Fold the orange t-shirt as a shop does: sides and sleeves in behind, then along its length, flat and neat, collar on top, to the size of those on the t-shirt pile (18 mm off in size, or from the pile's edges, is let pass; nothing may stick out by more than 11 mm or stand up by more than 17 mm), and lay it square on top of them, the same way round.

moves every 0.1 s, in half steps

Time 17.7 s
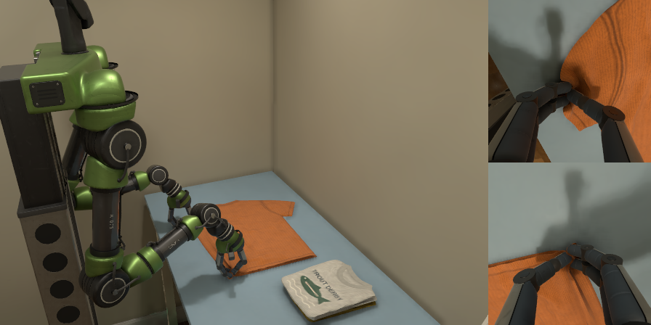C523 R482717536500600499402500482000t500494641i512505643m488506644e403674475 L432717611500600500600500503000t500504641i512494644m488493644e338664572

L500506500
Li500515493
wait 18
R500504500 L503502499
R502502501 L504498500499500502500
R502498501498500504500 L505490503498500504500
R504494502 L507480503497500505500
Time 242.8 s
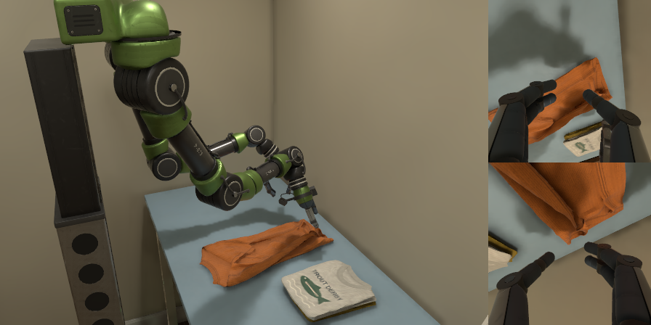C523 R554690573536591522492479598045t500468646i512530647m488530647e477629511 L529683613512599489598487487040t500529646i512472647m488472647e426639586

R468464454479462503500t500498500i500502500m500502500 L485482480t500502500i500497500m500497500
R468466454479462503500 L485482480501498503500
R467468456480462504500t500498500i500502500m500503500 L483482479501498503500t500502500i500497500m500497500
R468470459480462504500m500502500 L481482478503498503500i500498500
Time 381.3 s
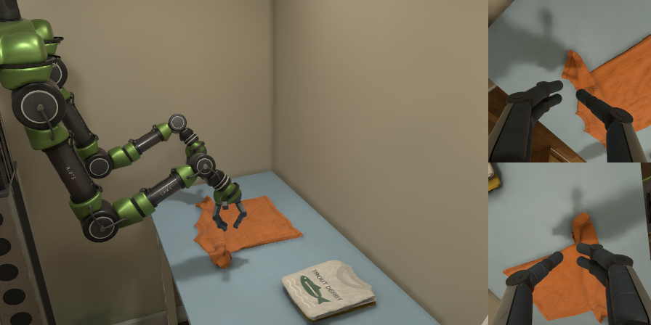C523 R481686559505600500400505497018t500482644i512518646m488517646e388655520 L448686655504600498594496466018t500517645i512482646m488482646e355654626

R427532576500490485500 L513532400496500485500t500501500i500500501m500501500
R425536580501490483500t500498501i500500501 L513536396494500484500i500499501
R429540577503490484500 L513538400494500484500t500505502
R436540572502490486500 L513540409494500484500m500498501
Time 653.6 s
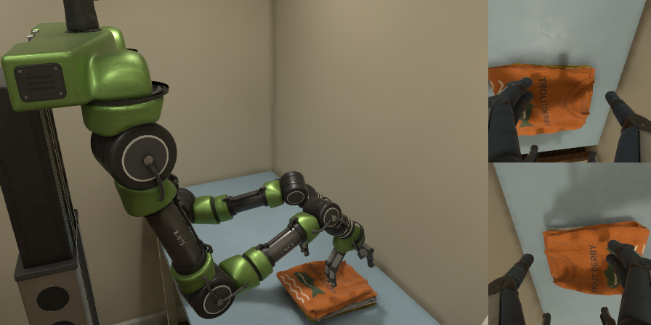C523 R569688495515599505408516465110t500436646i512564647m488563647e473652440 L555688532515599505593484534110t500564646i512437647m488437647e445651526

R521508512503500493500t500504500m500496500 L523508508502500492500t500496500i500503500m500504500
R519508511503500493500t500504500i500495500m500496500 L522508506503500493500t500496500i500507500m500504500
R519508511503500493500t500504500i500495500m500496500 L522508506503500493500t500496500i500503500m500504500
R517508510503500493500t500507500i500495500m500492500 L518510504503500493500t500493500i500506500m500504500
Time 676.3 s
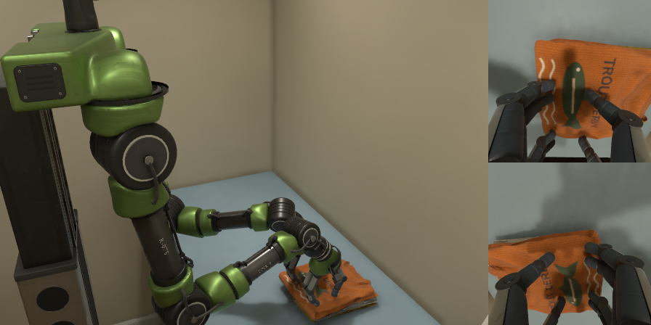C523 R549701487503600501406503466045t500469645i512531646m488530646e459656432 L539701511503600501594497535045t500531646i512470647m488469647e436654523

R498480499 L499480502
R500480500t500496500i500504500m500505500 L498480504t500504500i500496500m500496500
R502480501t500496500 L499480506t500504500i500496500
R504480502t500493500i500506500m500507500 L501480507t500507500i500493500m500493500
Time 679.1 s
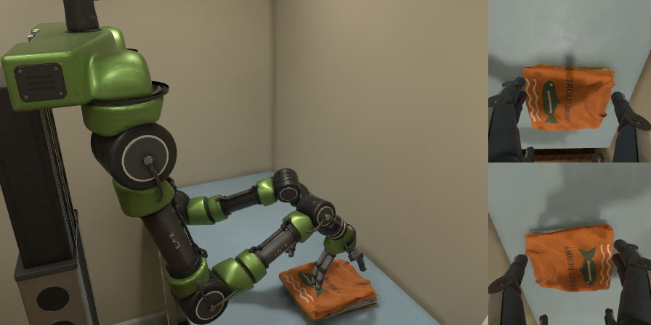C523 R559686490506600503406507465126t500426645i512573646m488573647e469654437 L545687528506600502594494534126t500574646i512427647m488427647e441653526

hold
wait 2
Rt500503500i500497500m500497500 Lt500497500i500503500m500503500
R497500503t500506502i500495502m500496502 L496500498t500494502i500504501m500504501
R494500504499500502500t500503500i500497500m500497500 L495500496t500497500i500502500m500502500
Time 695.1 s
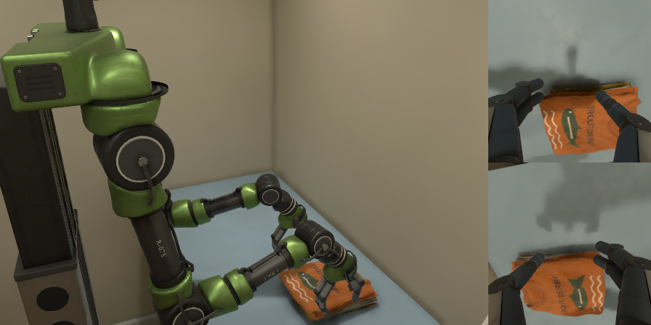C523 R556696474506600503406506468075t500453646i512546647m488544646e460656429 L533696537503600501598496518078t500549646i512453647m488453647e428656529

R497516497t500505500i500495500m500496500 L495516502t500496500i500505500m500505500
R497516497t500505500i500495500m500495500 L496516500t500492500i500505500m500505500
R497516497t500505500i500495500m500495500 L496518500t500495500i500505500m500505500
R498518499t500505500i500495500m500495500 L498518499t500492500i500505500m500505500
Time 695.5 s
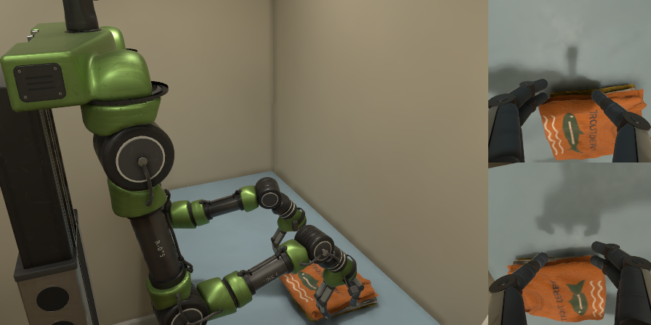C523 R556699473506600503406506468063t500459646i512540647m488538646e459657429 L532700537503600501598497518064t500541646i512460647m488460647e427656529

R498518499t500505500i500495500m500495500 L498518499t500495500i500505500m500505500
R497520501t500505500i500495500m500495500 L498520499t500495500i500505500m500505500
R497520501t500505500i500495500m500495500 L499520497t500495500i500505500m500505500
R497522503t500505500i500495500m500495500 L499522497t500495500i500505500m500505500
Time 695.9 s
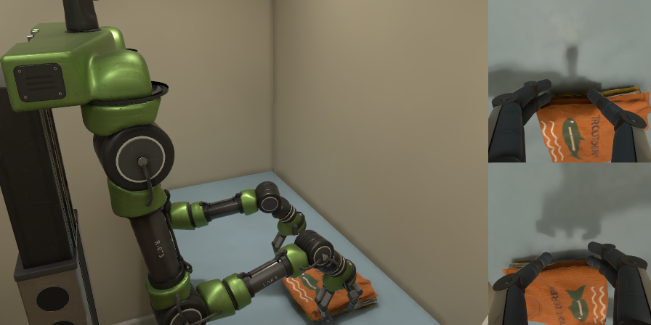C523 R556703473506600503406506468052t500465646i512535647m488533646e458657429 L532703537503600501598497518053t500536646i512465647m488465647e427656529

R497522503t500505500i500495500m500495500 L499522497t500495500i500505500m500505500
R497522503t500505500i500495500m500495500 L500522496t500495500i500505500m500505500
R497520503t500505500i500495500m500495500 L500520496t500494500i500505500m500505500
R497518503t500505500i500495500 L500518496i500505500m500505500
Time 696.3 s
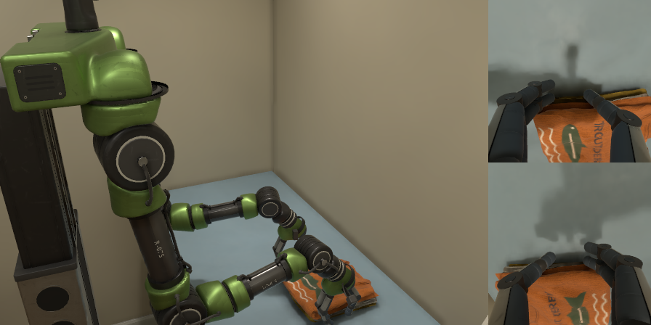C523 R556707474506600503406506468040t500471646i512529647m488527646e458657429 L532707536503600501598497517042t500529646i512471647m488471647e427656529

R498514504t500506498i500496499m500496499 L499512497t500493498i500506499m500506499
R498508504t500512497i500491498m500492498 L499508497t500487496i500511498m500511498
Rt500500501i500498500m500500501 Lt500499500i500501500m500501500
Rt500497501m500502501 Lt500504501
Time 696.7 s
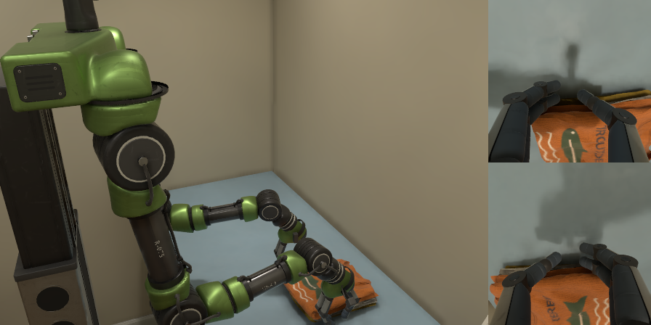C523 R556709475506600503406506468026t500479644i512523646m488522645e458657429 L532709536503600501598496518025t500520644i512478646m488478646e427656529

Lm500496501
hold
Ri500501500
hold
R498500499
L498500499
R497502501499500497500 L501502498
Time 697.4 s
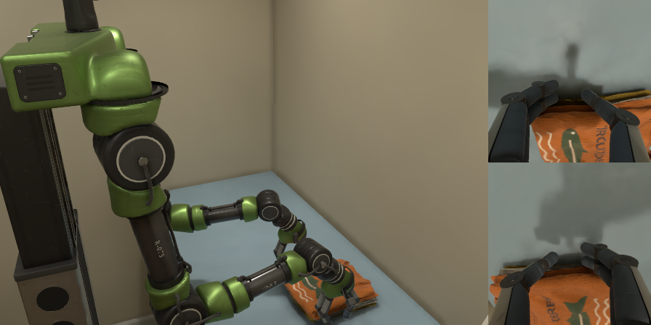C523 R556709475506600503406507468034t500474645i512525646m488525647e458657429 L532709536503600501598496518034t500526645i512475647m488475647e427656529

R497506503 L502506496
R497506505 L502506496
R497504505 L501504494
R497502507 L501500494
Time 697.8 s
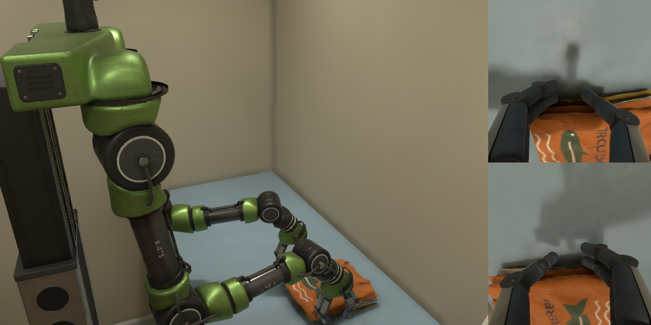C523 R555710475507600502406507467034t500474645i512525646m488525647e458657429 L533710536503600501598497518034t500526645i512475647m488475647e427656529

R495500506 L502500492
R495500506 L502500492
R497498507 L502500490
R496498509 L502498490
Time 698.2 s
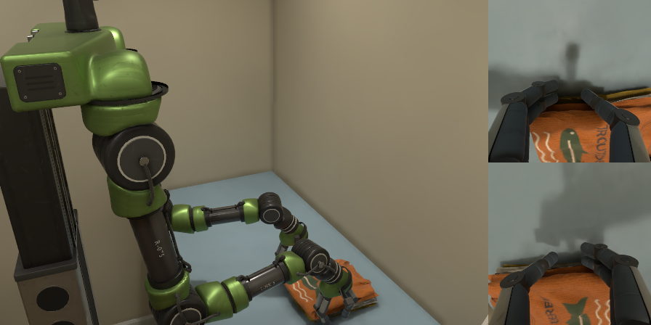C523 R555710476507600502406507468034t500474645i512525646m488525647e458657429 L533710534503600501598496518034t500526645i512475647m488475647e428656528

R496498509 L501498489
R495498506 L500498491
R496498505 L501498494
R497498503
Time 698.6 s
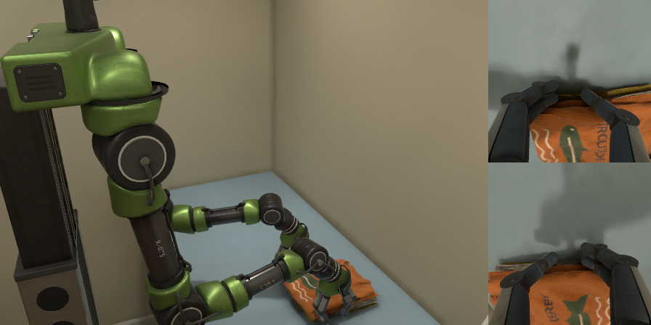C523 R555710478507600502406507467034t500474645i512525646m488525647e458657429 L534710533503600501598497518034t500526645i512475647m488475647e428656528

hold
L498500499
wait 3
L497498501
R499498497 L497498503
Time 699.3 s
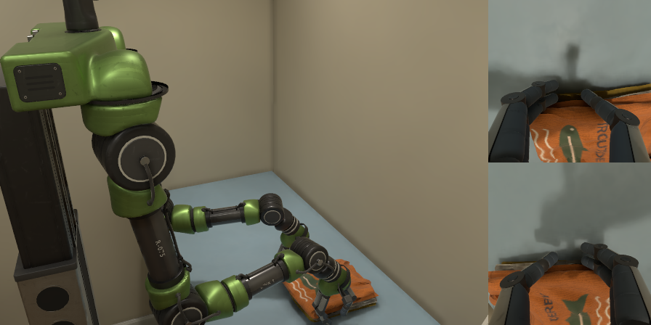C523 R555710478507600502406507467034t500474645i512525646m488525647e458657429 L534710533503600501598496518034t500526645i512475647m488475647e428656528

R501498494500502500500 L497498505500498500500
R502498490500504500500 L496498509500496500500
R505498489 L497498512
R505498489500504500500 L497498512500496500500
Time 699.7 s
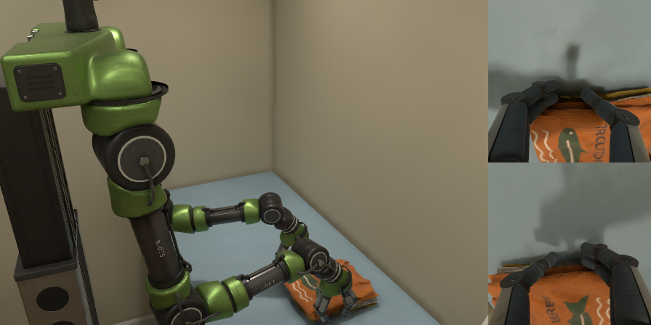C523 R555710477507600502405507469034t500474645i512525646m488525647e458657429 L534710534503600501598497519034t500526645i512475647m488475647e428656528

R505498494500504500500 L499498511500496500500
R506500496500504500500 L503498508500496500500
R509498500500504500500 L509498509500496500500
R514498502 L515498511
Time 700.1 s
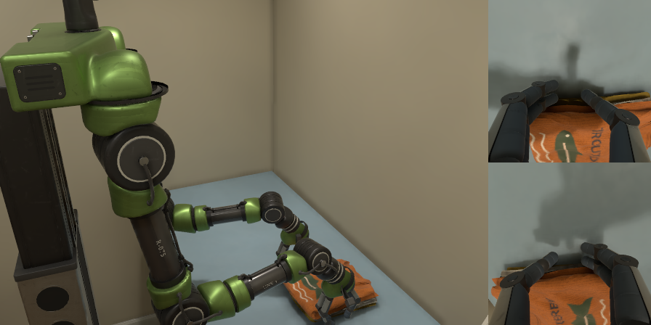C523 R557710476507600502404507471034t500474645i512525646m488525647e459656429 L534710536503600501598497522034t500526645i512475647m488475647e429656528

R518498504 L521498512
R520498505500502500500 L523498513500498500500
R521498507 L524498511
R518498508 L524498509
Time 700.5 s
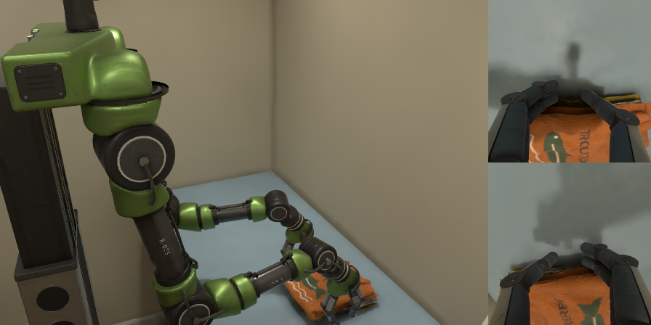C523 R560710477507600502404507472034t500474645i512525646m488525647e462656431 L539710538503600501597497523034t500526645i512475647m488475647e433655529

R517498510 L523498506
R515498509 L520498505
R511498510 L517498501
R507498508 L512498499
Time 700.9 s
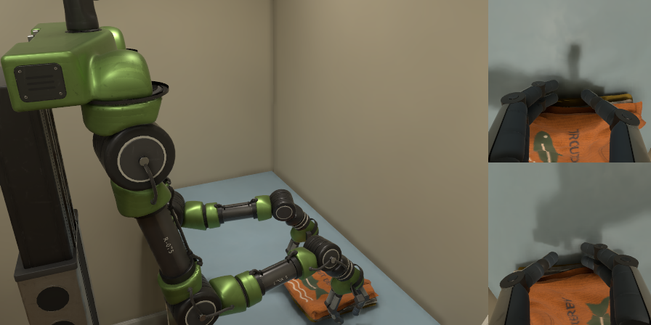C523 R563710479507600502404507472034t500474645i512525646m488525647e465655433 L542710539503600501597497523034t500526645i512475647m488475647e437654529

R503498508 L509498495
R500498509 L508498493
R498500510 L507498490
R497498512 L505498489
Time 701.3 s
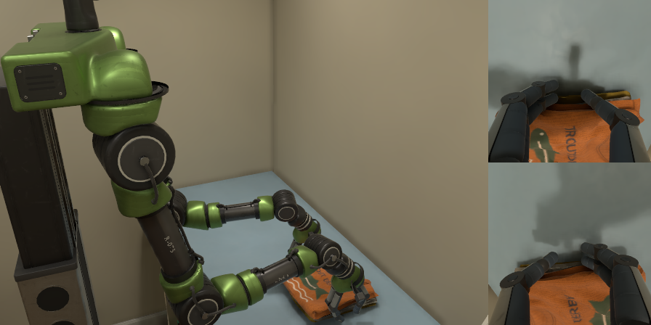C523 R564710480507600502404507472034t500474645i512525646m488525647e466655433 L544710537503600501597497523034t500526645i512475647m488475647e439653529

hold
R497498505 L501498494
R497498503
hold
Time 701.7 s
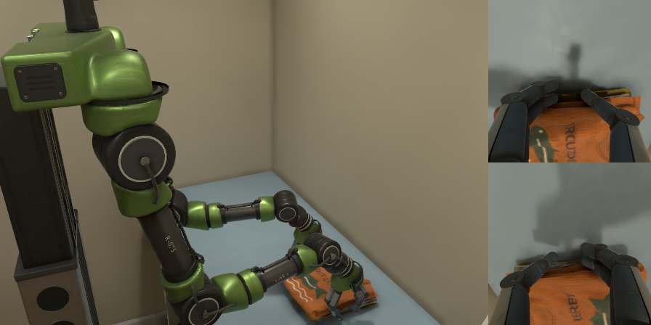C523 R563710481507600502404507472034t500474645i512525646m488525647e467655434 L544710536503600501597497523034t500526645i512475647m488475647e439653529

hold
hold
R498500499
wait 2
L497500501
R499498497
R500498496 L496498505
R502498492 L497498507
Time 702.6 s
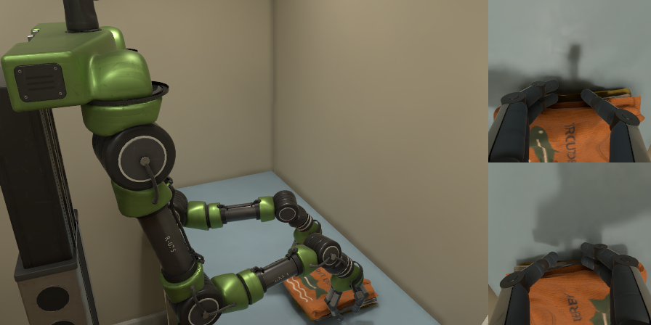C523 R563710481507600502404507472034t500474645i512525646m488525647e467655434 L544710537503600501597497523034t500526645i512475647m488475647e439653529

R502496490 L496496509
R502496490t500497500i500503500m500503500 L496496509t500503500i500497500m500497500
R502494492 L494494508
R501494494t500496500i500504500m500504500 L495494506t500504500i500496500m500496500
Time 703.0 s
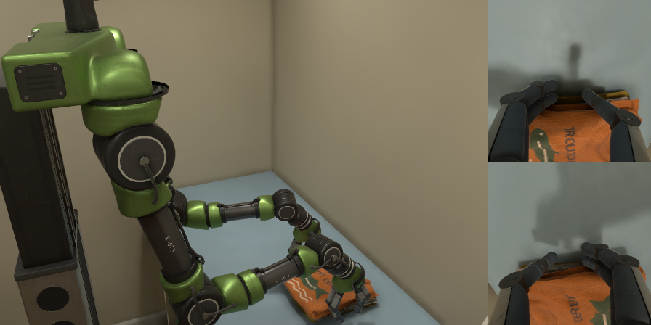C523 R564709480507600502404507472038t500472645i512527647m488527647e467655433 L544710538503600501597497523038t500528645i512473647m488473647e439653529

R500492496t500496500i500504500m500504500 L496492505t500504500i500496500m500496500
R499490497t500496500i500504500m500504500 L497490501t500504500i500496500m500496500
R498488499t500496500i500505500m500505500 L498488499t500504500i500495500m500495500
R498486499t500496500 L498486499t500504500m500496500
